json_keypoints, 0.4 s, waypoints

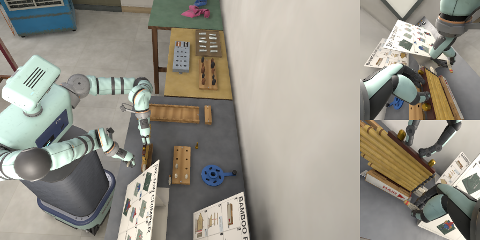R 473 37 92, 0 4 -100, 100 7 0, 7, tips 12 28 104, 18 47 106, 4 47 105. L 510 133 172, -3 4 -100, -64 77 5, 20, tips 13 -23 104, 18 -56 106, 3 -56 105. Base. Camera 837 -374 1063, -20 59 -78, 93 37 5
{"right": {"points": [473.2, 32.6, 211.8, 460.0, 36.4, 91.9, 486.5, 38.2, 92.0], "thumb": [12.2, 28.0, 104.5], "index": [17.5, 46.7, 105.8], "middle": [3.5, 47.5, 105.0]}, "left": {"points": [513.9, 128.4, 292.3, 497.1, 148.8, 173.6, 522.9, 118.0, 171.4], "thumb": [12.9, -23.0, 104.1], "index": [18.1, -55.7, 105.6], "middle": [3.2, -56.0, 105.0]}, "base": [0.0, 0.0, 0.000]}

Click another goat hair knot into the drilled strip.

{"right": {"points": [490.6, 5.8, 245.0, 497.8, 16.8, 125.3, 517.2, 20.5, 128.5], "thumb": [13.7, 41.0, 100.3], "index": [17.0, 37.6, 102.5], "middle": [3.7, 44.0, 103.3]}, "left": {"points": [514.7, 126.4, 283.1, 495.3, 150.8, 165.0, 524.9, 115.4, 161.8], "thumb": [12.8, -22.9, 104.1], "index": [18.6, -67.5, 107.9], "middle": [3.3, -56.2, 105.1]}, "base": [0.0, -0.3, 0.000]}
